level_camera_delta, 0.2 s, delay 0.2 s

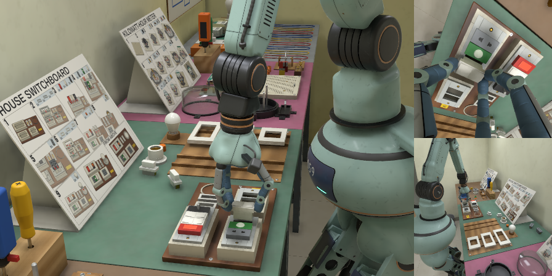R 32 524 920, -7 100 -2, -98 -6 20, 31, tips 0 -50 146, 8 6 147, -9 6 146. Base. Camera 611, -1 39 92, 100 3 0

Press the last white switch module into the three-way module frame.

R498512501498498499485t500512499i499492498m501494498 B500500500
